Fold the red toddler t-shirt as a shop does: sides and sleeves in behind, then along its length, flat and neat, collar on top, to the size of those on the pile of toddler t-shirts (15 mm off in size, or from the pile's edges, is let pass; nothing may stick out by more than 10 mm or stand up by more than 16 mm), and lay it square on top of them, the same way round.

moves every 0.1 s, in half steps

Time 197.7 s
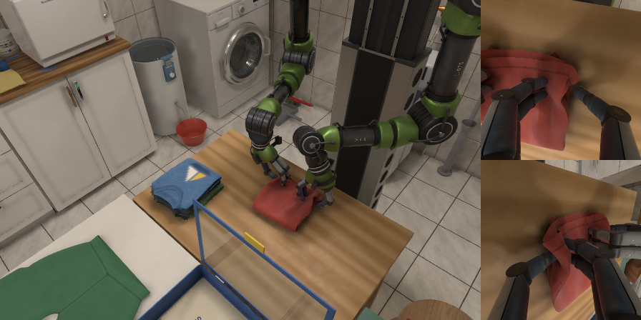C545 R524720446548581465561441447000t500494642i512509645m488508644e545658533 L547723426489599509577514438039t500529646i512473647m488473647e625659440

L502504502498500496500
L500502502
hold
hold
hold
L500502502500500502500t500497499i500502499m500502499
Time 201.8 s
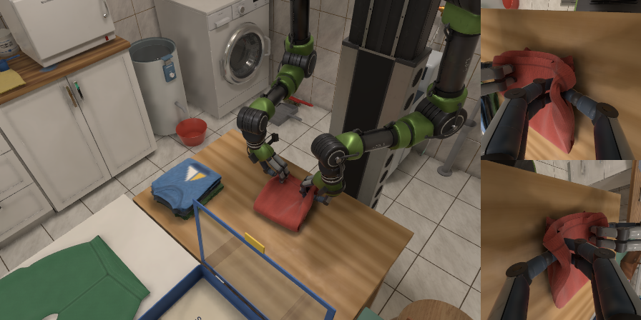C545 R523717446557575465553435446000t500494642i512509645m488508644e545658530 L545718427466586537570550449002t500508642i512489645m488489645e632658445

R498486500503500486500 L502480496530496515500
R498488500503502486500 L504482496529496513500
R498490500501502486500 L504484496527498512500
R498490502501500488500 L502486496523498510500t500479488m500521490
R500492500501500490500 L502488498519498508500
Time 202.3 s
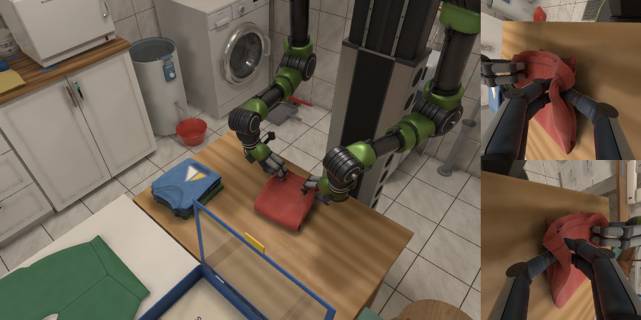C545 R523714446564569466545430445000t500494642i512509645m488508644e544659526 L545714426457573553566565463002t500508641i512489645m488488645e631658448

R500494500
L502498500504498504500
hold
hold
L500498502500500500500
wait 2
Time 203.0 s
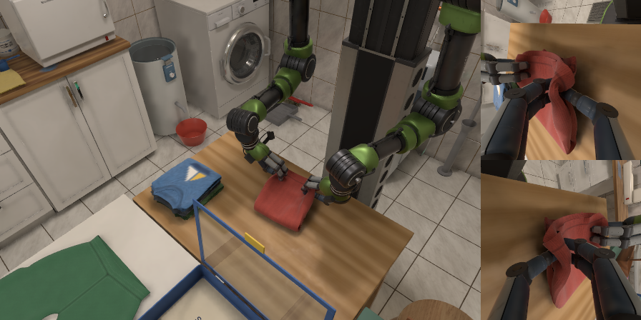C545 R523714445565568466544430444000t500494642i512509645m488508644e544659525 L545714426455570555565568466002t500508641i512489645m488488646e631658448

hold
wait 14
R500496502497502494500 L502496500506500503500
R498494500495504488500 L502494498511498507500
R496492500494504482500 L500492496515496509500
R496490498494506480500 L500490496517496508500
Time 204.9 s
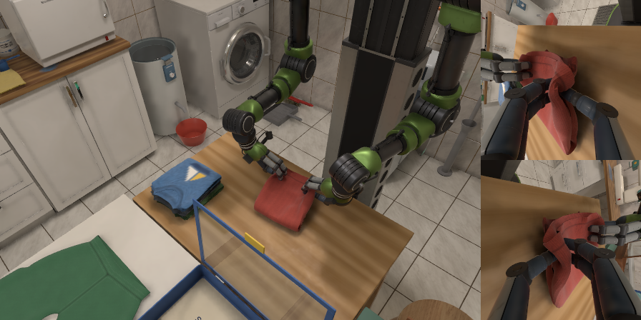C545 R522712445569562463537425445000t500495642i512509645m488508644e544659524 L545713426452565559563572472002t500508641i512488645m488488646e630658449

R496490498494506478500 L497488494519496510500
R496488498492506479500 L497488494519496510500
R494488499492506477500 L497488494519494510500
R494488497492508477500 L499488494521494510500
R494488497494508474500 L499488494523492510500
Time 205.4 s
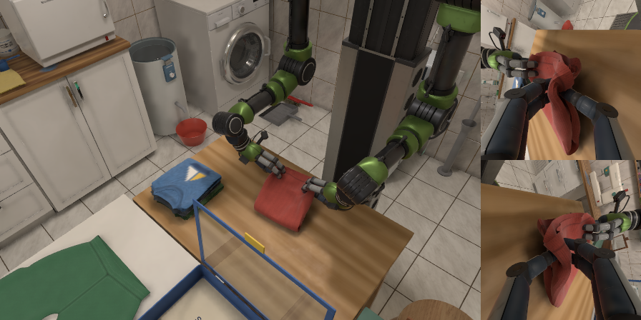C545 R521710444577546456521417448000t500495642i512509645m488508645e542659521 L544710424445551566558580486002t500507641i512488646m488488646e627659449

R494486497493508472500 L497486494523492510500
R494486497493510472500 L497486494523492512500
R494486497493510472500 L497486494525492512500
R494486497493512470500 L497484492527490512500
R494484497493512469500 L495484492527490512500
